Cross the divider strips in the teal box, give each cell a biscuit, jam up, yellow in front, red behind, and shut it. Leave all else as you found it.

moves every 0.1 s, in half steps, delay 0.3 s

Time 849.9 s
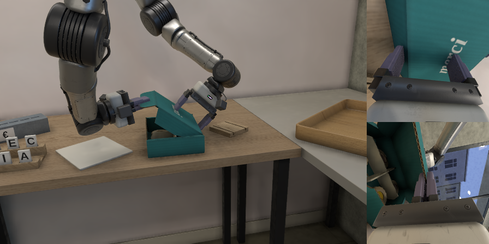C519 R472559476588495547495400500007e450506396 L500578485431572491429431490090e479501533

R500498500498500512500
hold
hold
hold
R484496498501500503500
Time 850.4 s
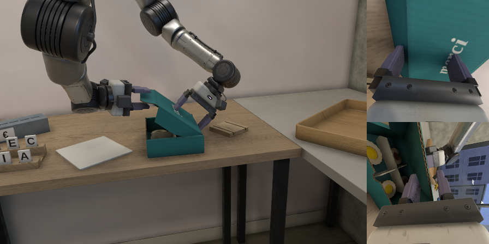C519 R472558476587517546517402503036e448503390 L500578485431572491429431490090e479501533

R467492496500500504500
R449486494499500508500
R447484493501502509488
R455482496513512518500
R470484500524524526500
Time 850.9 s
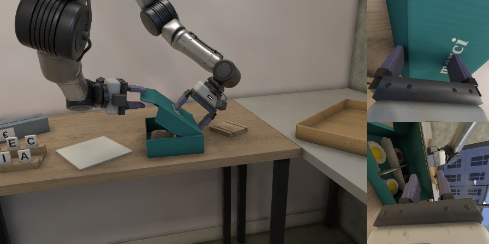C519 R466556476586519546520402503036e445502389 L500578485431572491429431490090e479501533

R490488505539536534500
R505494504546544536500
R512496507551548540500
R512494507551548540500
R510494508551548540500
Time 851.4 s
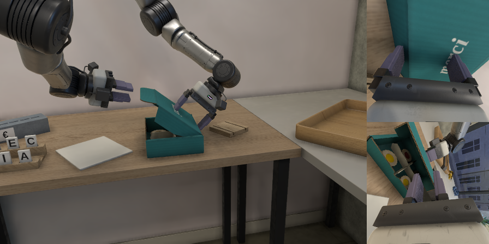C519 R460553475589529535538410478024e438499390 L500578485431572491429430490090e479501533

R511496511549548540500
R511496511551548540500
R509496510551548540500
R507496509549548540500
R507496511547546539500
